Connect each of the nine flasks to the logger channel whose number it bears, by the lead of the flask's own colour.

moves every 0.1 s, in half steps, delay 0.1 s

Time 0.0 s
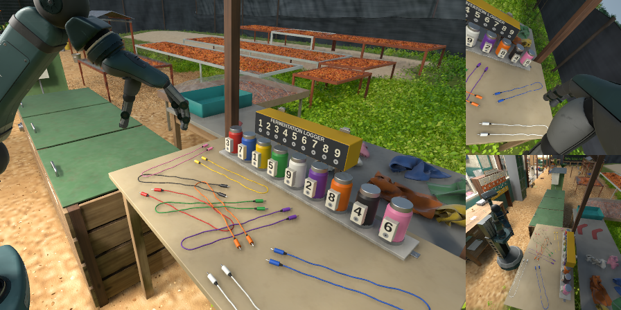C527 R464549381500600501600500505096t515488623i521606624m504606625e377565372

hold
R500498500e500498500
R500492500e500492500
R500484500e500484500
R500476500e500476500
R500470500e500468500
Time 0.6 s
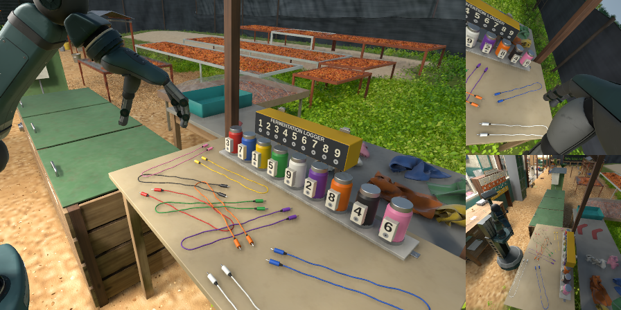C527 R464547381500600501600500505096t515488623i521606624m504606625e378562372

R500464500e500464500
R500456500e516468501
R502450499e541482503
R502450499e538480502
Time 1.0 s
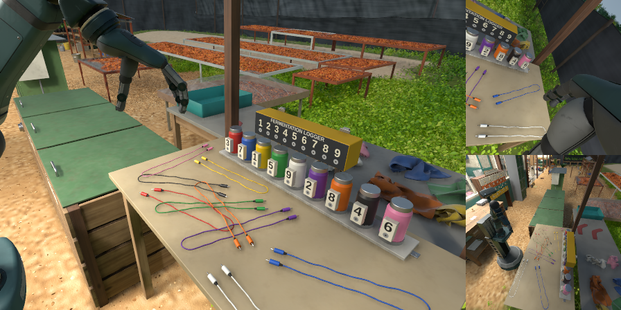C527 R463539381500600501600500505096t515488623i521606624m504606625e379557372

R502454499e513466501
R498454501e503458500
R498456501e493452500
R503456500e503458500
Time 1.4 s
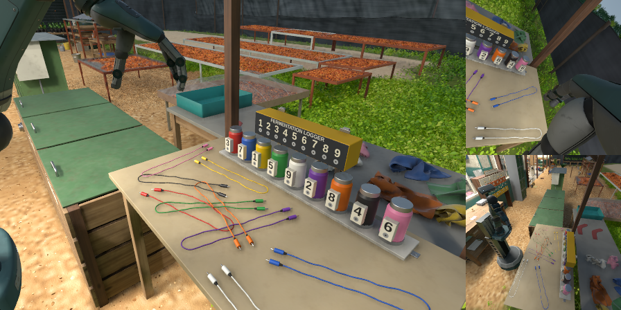C527 R463527381500600501600500505096t515488623i521606624m504606625e383547372

R502454499e504460499
R502456499e497456500
R500456500e497454500
R500454500e500456500
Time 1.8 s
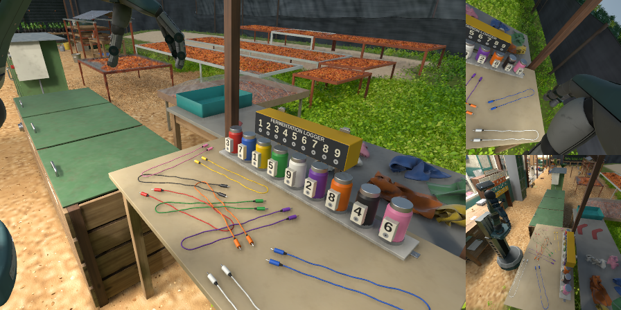C527 R464518381500600501600500505096t515488623i521606624m504606625e384538372

R501454502e500458500
R500454500e500458500
R500454500e500458500
R500454500e500458500
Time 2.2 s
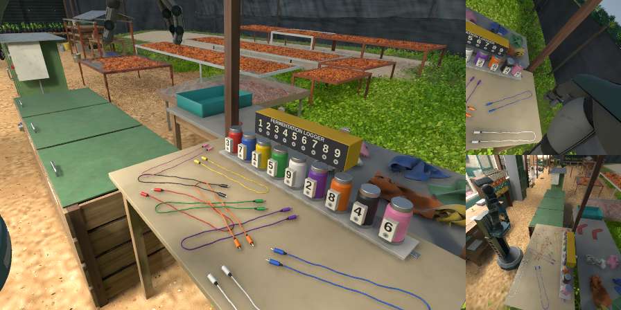C527 R464508381500600501600500505096t515488623i521606624m504606625e384528372

R500454500e500458500
R500454500e500456500
R500456500e497454500
R500456500e494454499
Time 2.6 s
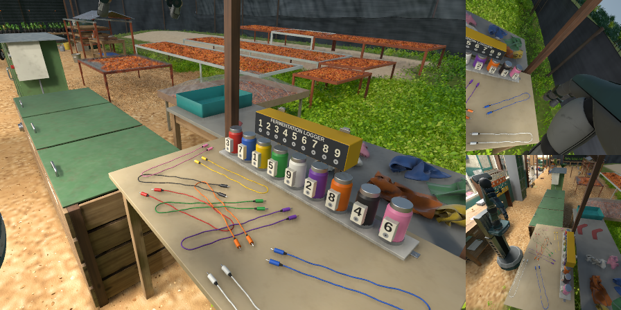C527 R464499381500600501600500505096t515488623i521606624m504606625e385520372

R500456500e492452499
R500456500e497456500
R500458500e496456501
R503458500e500460500
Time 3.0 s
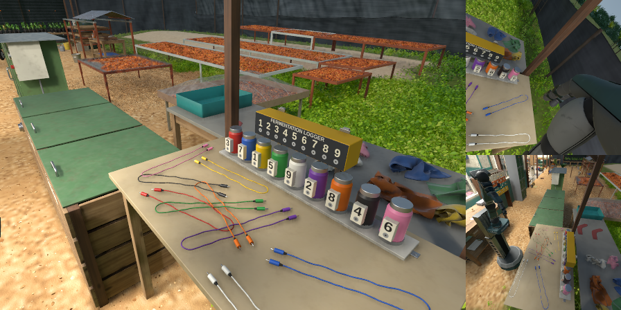C527 R464488381500600501600500505096t515488623i521606624m504606625e383508372

R500454500e506462501
R500454500e500456500
R502456499e494454499
R500456500e493452500
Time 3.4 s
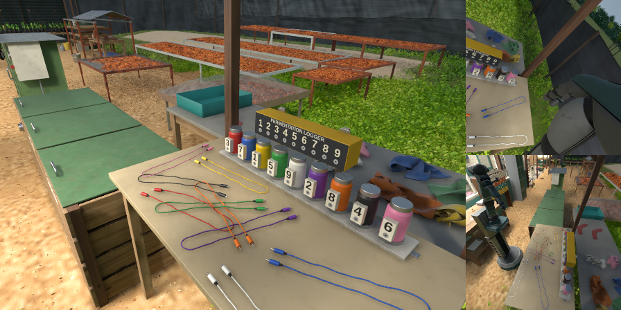C527 R464479381500600501600500505096t515488623i521606624m504606625e384500372

R500460500e479444498
R500466500e462436498
R497472500e466446497
R498480501e484470499
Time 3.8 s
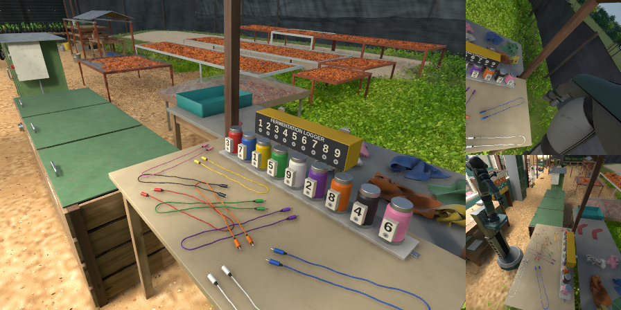C527 R464470381500600501600500505096t515488623i521606624m504606625e378485372

R503490500e497488500
Re502498499
hold
R497498500
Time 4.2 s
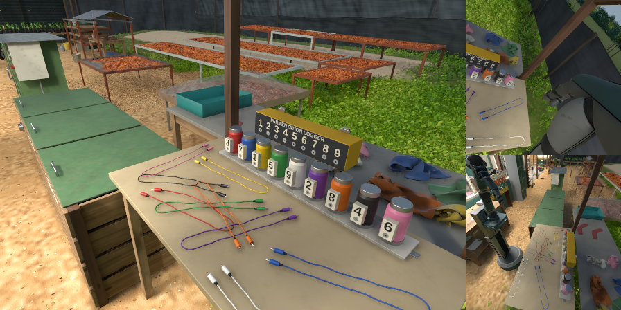C527 R464469381500600501600500505096t515488623i521606624m504606625e377484372

hold
hold
hold
Ri498500500m500487500
Ri496500500m500461491
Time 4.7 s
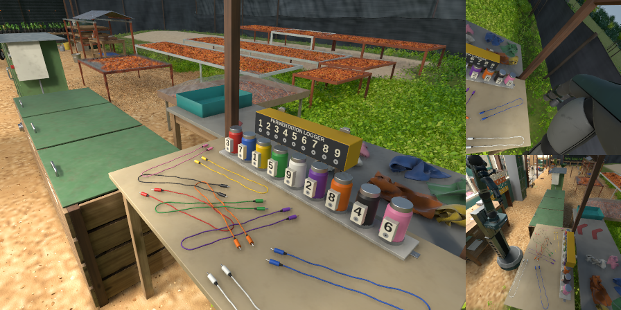C527 R464468381500600501600500505096t515488623i521606624m504606625e377484372

Ri495500500m501444468
Rm502454454
Ri498500500m502478460
hold
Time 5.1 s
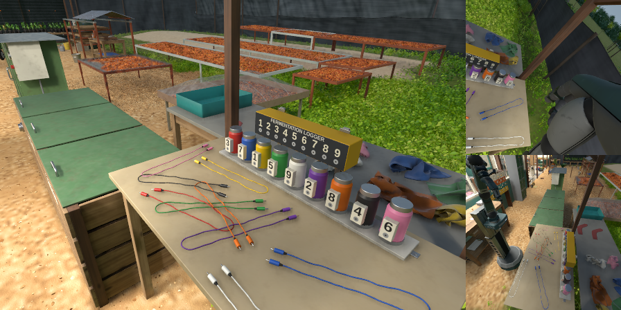C527 R464468381500600501600500505072t515488623i516604624m505546587e377484372

hold
hold
R516514508500498500500t500509501i500491501
R533530518500496500500t500511501i500489501
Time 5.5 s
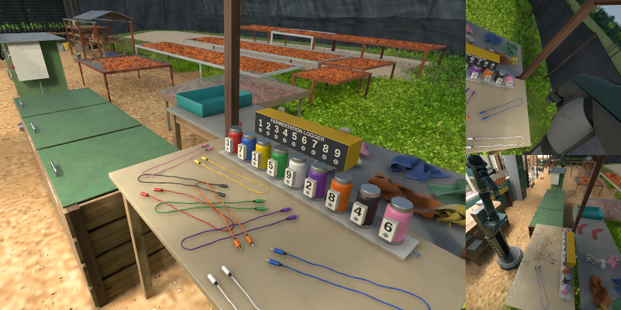C527 R464468381500600501600500505072t515488623i516605624m506544574e377484372

R549550531500494497500t500513501i500487500
R560568543500492497500t500511496i499487490
R563584554500490497500t500512490i500486484
R564598560499490496500t501513483i501489484
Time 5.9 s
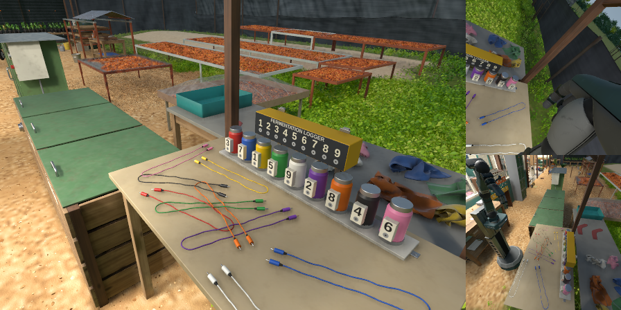C527 R475481388501600501599499510044t515505623i515585620m506544574e377484374

R557606563501490494500t500510486i501490492
R543610565501490494500t500510491i500496497
R532612566500488497500t500503497i501496500
R525616566500488497500t500504499i500498500
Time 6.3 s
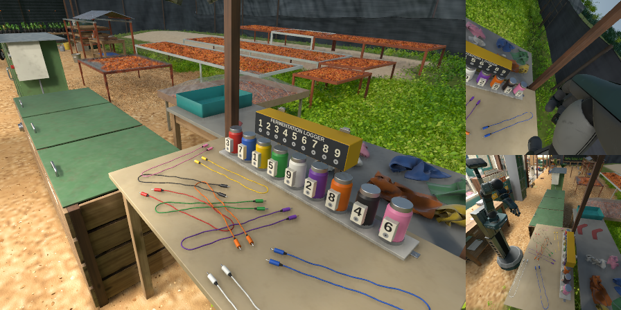C527 R486502400503600501598497517027t516517607i516574608m506544574e375483376

R513620564502490496500t500503499i500495499m500500499
R501622560502490496500t500502500i500499500m499500500
R487620558501488494500t501503499i501496498m500500499
R479620557501488494500t501500500i500502500m500500501
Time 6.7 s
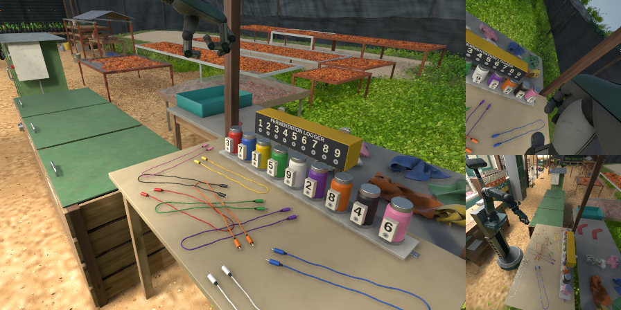C527 R489531415505600502596494526021t516522606i517571607m506544574e374483379

R468620552502490496500t500499500
R459620549502490499500
R448616544500490497500
R439614538502490496500
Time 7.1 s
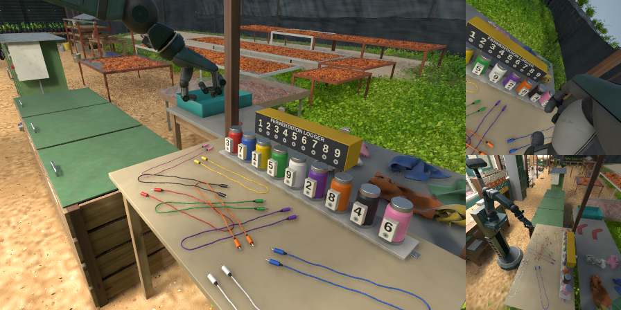C527 R483554424508600503594492533022t517522606i517572607m506544575e373483381

R430608533500490497500
R425602526502490499500
R426588520502490499500
R432572514502492499500
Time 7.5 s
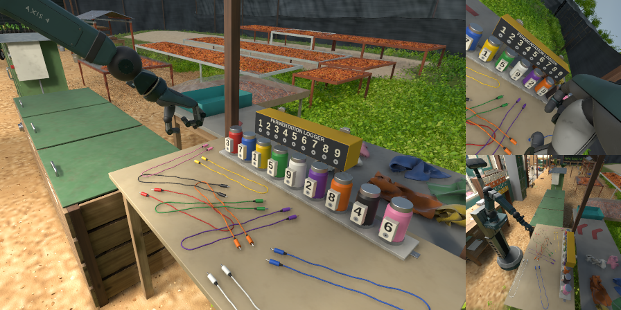C527 R467581432510599504590489541022t516521606i517572607m506544575e370482384

R440556508502494499500
R449546504502494499500
R461534503
R472522502500496500500
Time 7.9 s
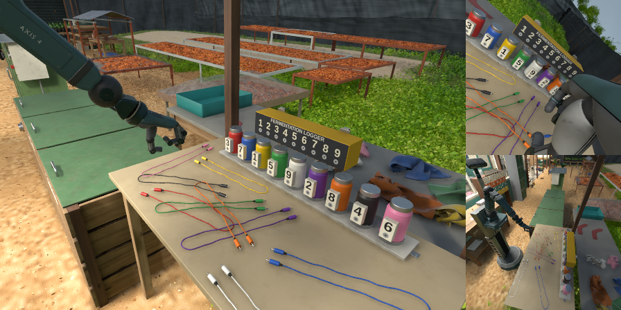C527 R454593433511599506588487545022t516521606i517572607m506544575e370482385

R485510503
hold
R500500500
hold
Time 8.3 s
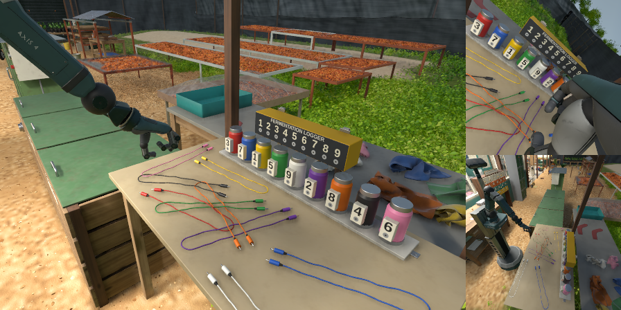C527 R452595433511599506588487547022t516521606i517572607m506544575e369482386

B500500499
B500500492
B500500479
B500500464
R502500499 B500500450
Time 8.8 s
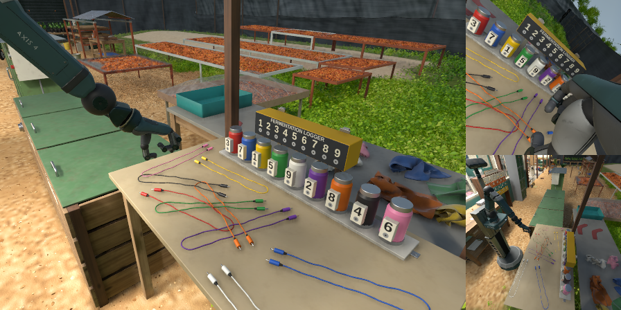C527 R454595428511599505589487543022t516521606i517572607m506544575e371482383

R500500497 B500500440
R500500497 B500500433
B500500429
B500500429
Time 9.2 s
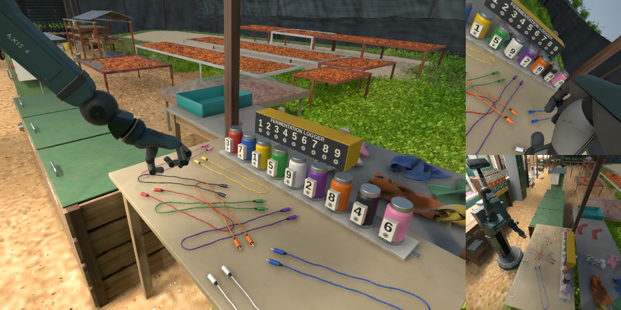C527 R464595406512599503595487528022t516521606i517572607m506544575e374482376

B500500432
B500500438
B500500447
B500500459
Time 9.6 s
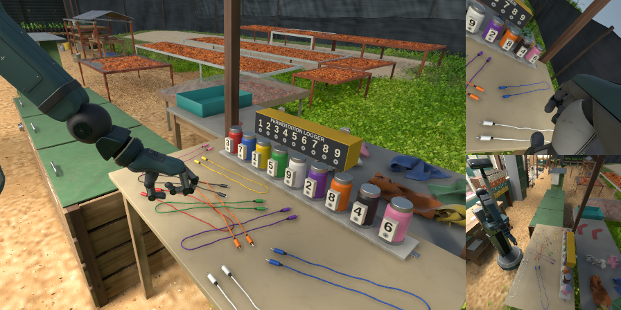C527 R471595374512599500599488505022t516521606i517572607m506544575e376482364

R500500500 B500500473
B500500487
R500500503 B504500500
B512500509
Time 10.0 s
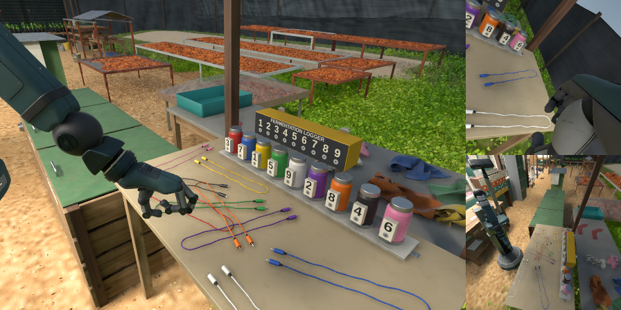C527 R472595364513599500599487499022t516521606i517572607m506544575e377482362

R503500500 B523500515
B533501521
R506502501 B542501527
B549501530
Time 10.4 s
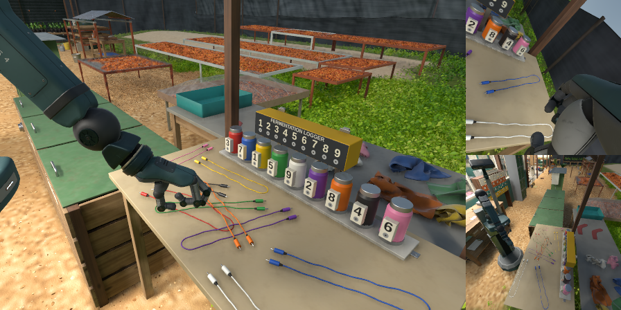C527 R482595374513599500599487504022t516521606i517572607m506544575e390482367

B555502534
B560502538
B565502539
B567502540
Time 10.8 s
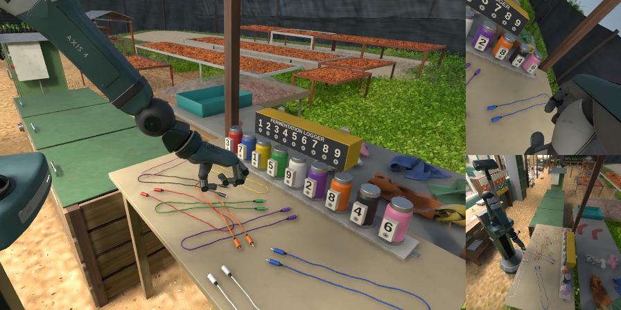C527 R504595395512599502598487514022t516521606i517572607m506544575e414482380

B567503542
R498500501 B565503541
B562502538
B558502534
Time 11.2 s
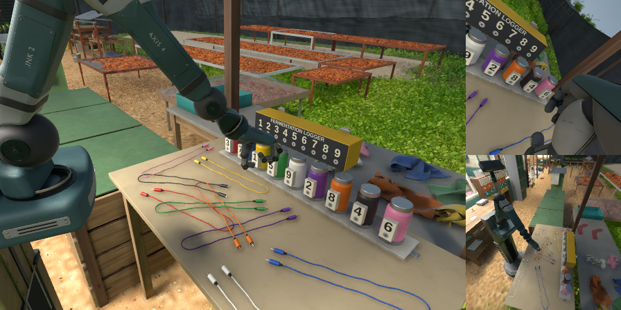C527 R525595420512599503596488526022t516521606i517572607m506544575e434482392

B552502532
B545502527
B537501521
B528501515
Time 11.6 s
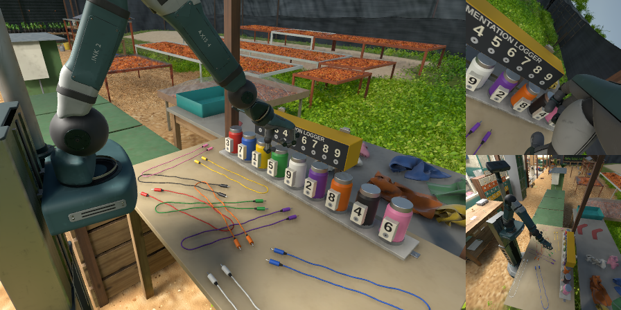C527 R542595447512599504593488536022t516521606i517572607m506544575e456482410

R499498496 B517501511
R498498497 B507501505
hold
hold
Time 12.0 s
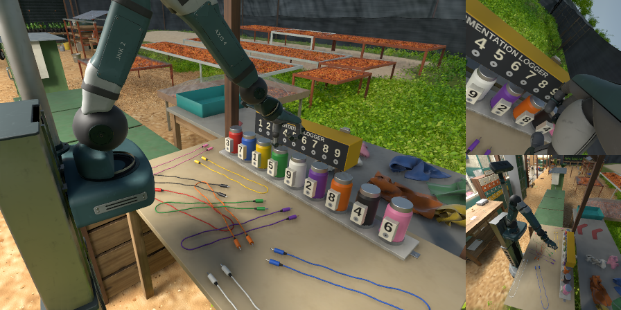C527 R546595453512599505592488538022t516521606i517572607m506544575e459482413

hold
hold
R500516503495492496500t500498500i500502500 B500500500
R498534504489484491500
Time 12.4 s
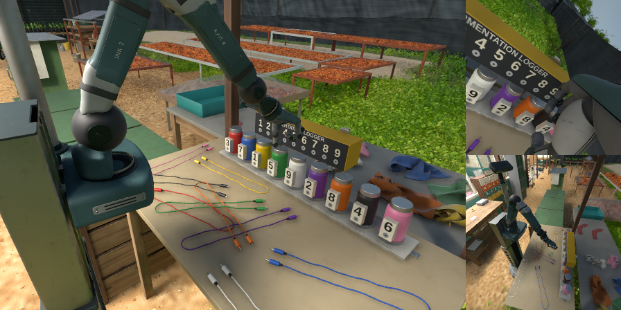C527 R546596453512599504591487539022t516521606i517573607m506544575e460482414

R498556511484476487500
R498574514479470481500
R496588515474464477500
R494594519470460475500
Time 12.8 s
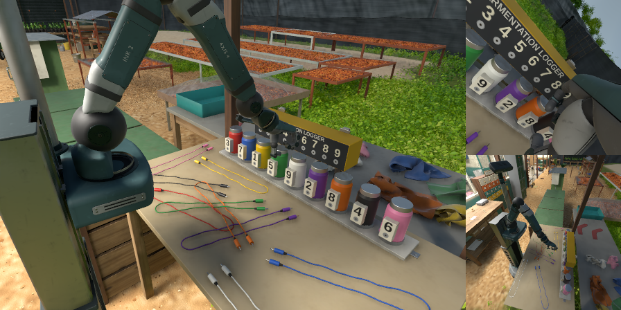C527 R546607454522598496582484555025t517520606i517574607m506544575e467487418

R495598521469460473500
R494600519470460472500
R494600519470460472500
R494598519469462470500
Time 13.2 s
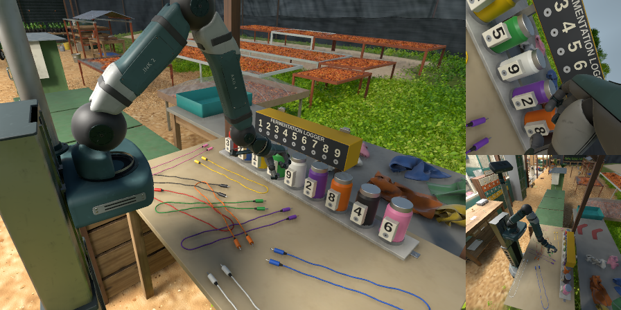C527 R546631458547587483555487583025t517520606i517574607m506544575e485505430

R494592516471466474500
R496584512477472477500
R501572509484482484500
R503560505490490490500
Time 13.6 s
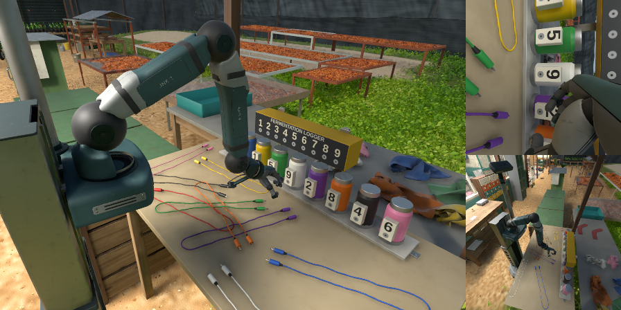C527 R546648461565574480534496594025t516520606i517574607m506544575e493520437

R506544501
R504530499
R503514500500500500500
R500504500
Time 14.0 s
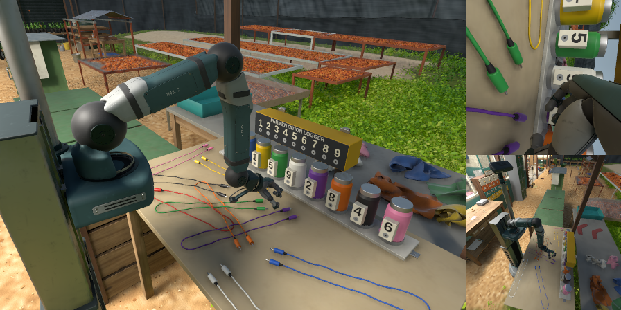C527 R547658461569569479530499595025t516520606i517574607m506544575e497532439

hold
hold
R530518504500502500500t500504500i500496500
R555536508498504501500t500505500i500495499m500500498
R543542506t500503500i500497500m500500499
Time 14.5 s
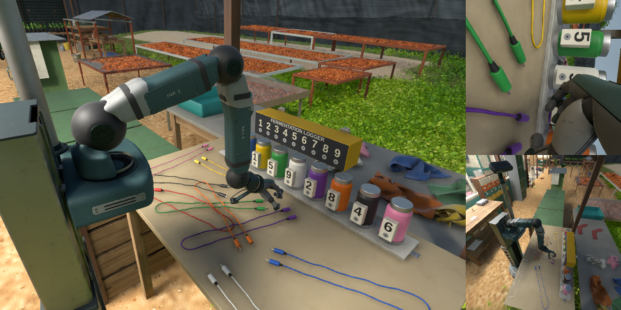C527 R551661462569569479531499595022t516521606i517572607m506544575e499536439

R517536503t500506498i501494498m500500498
R503530500t501500500i500500501m500500501
R500524500t501504499i501494499m500500499
R498514501t500498501i499502501m500500501
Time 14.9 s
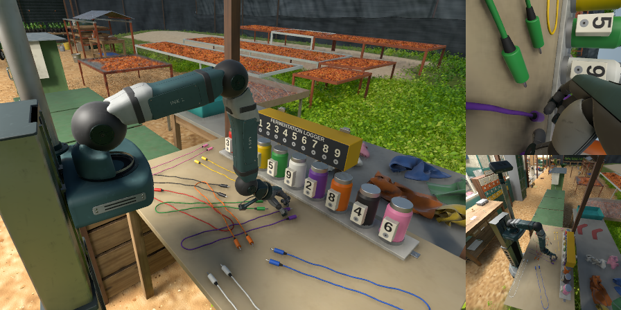C527 R555669462568570478531500595016t517525605i517568607m506544574e501543439

R500504503
Rt500497501
hold
Rt501504501i501495501
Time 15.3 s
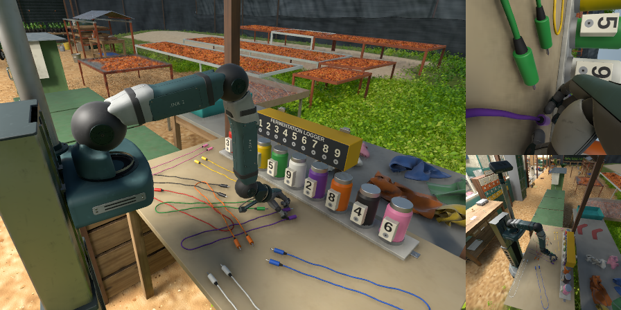C527 R555670463568570478531500595017t517524606i517570607m506544574e501543439

R503500498502502499500i501495500
R506500498
Rt500502499i500497499
R503502500t501509496i502489495m500500497
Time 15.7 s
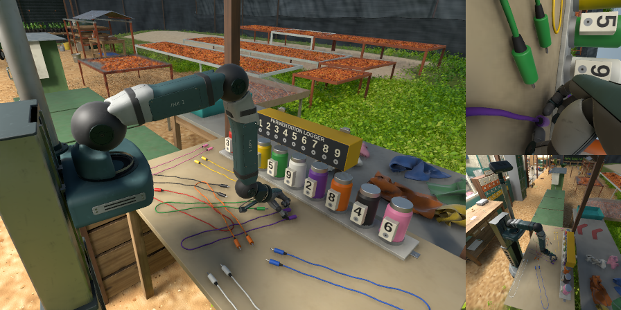C527 R556670463568570478532499595012t517528606i518565608m506544574e501544439

Rt502516492i503483491
Rt502513494i503487493m500500497
Rt501509497i501492497m500500497
Rt500504499i500496499m500500497
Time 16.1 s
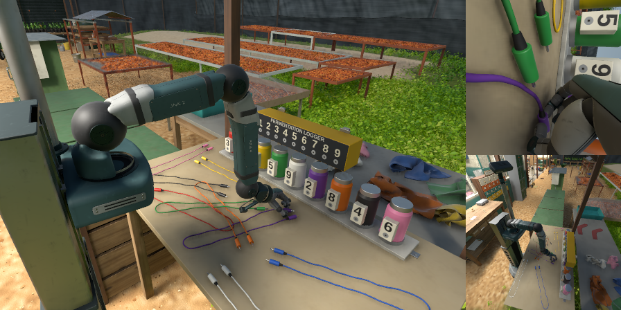C527 R556670463568569478532499595003t518534604i520559605m506544571e501544439

Rt500499501i499500501m500500497
Rt500497501i500501501m500500497
Rt500498501m500500497
R497502495t500502499i500497498
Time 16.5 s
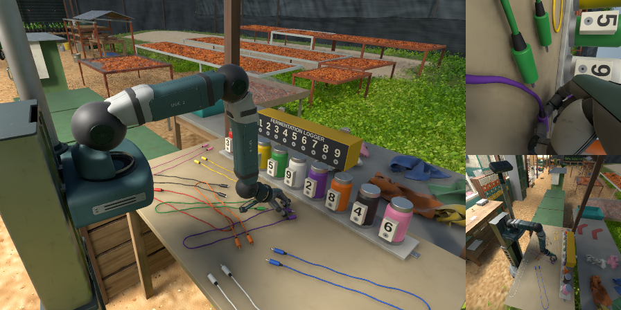C527 R556670463568569478532499595004t518533605i519560607m506544567e501544439

R493502493t501507497i501493497m500501499
Rt502510496i502490496m500501498
Rt501511495i502488494
Rt502513494i503486493
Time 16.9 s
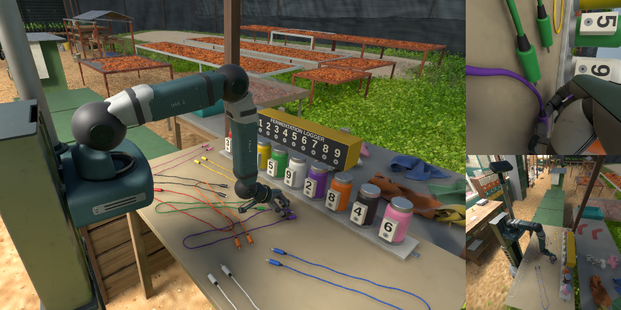C527 R555670462568569478532499595003t518534605i519559607m506545565e501544439

Rt502516492i503484491m500500499
Rt502518490i504482489
Rt502520488i504481486
hold
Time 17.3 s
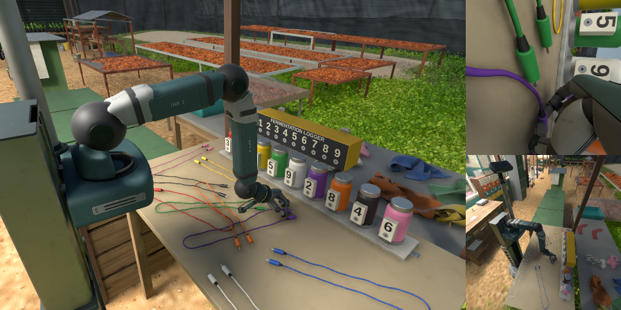C527 R555670462568569478532499595003t518534606i519559608m506545563e501543439

Rt503522487i505479486
R499504498i504479486m499495501
hold
hold
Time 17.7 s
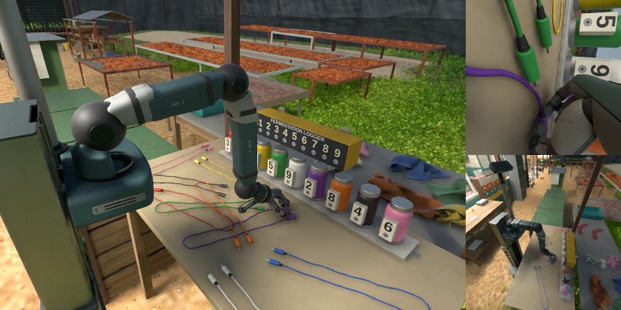C527 R555670462569569478532499595001t517534606i518559608m506542564e501544439

hold
hold
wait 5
R500490497
R502474499497498500500
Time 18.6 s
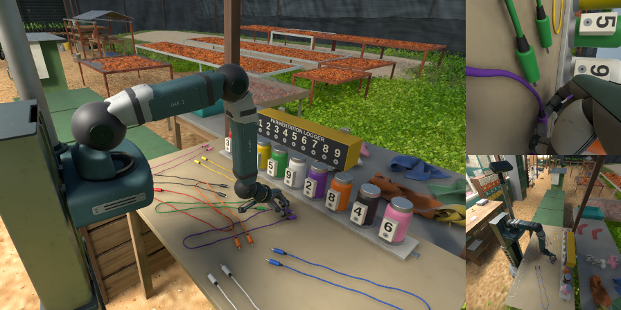C527 R555670462568569478532499595000t518534606i518559608m505540564e501543439

R501462502489492498500
R501462502479484498500
R501470502466476497500
R503476500459470497500
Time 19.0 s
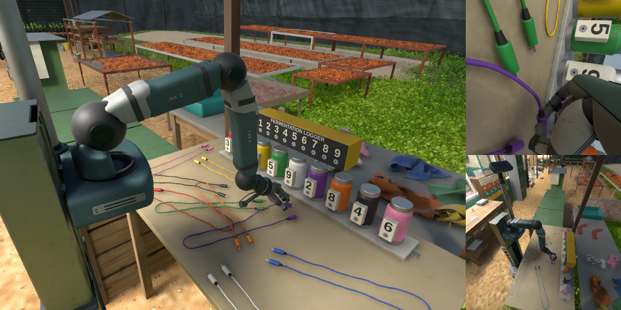C527 R555662462571566475524510597000t518534606i518559608m505540564e499536439

R503480500455466495500
R502484499455462495500
R504484499453460496500
R506482498454460498500
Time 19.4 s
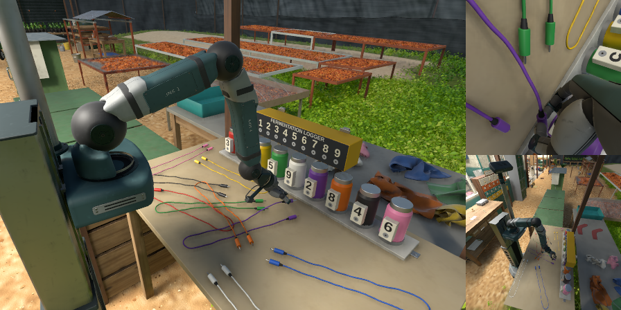C527 R556657462582553477495546589000t518534606i518559608m505540564e496528438

R506482498456458497500
R509484499459456497500
R510486500460458499500
R513488501464460501500
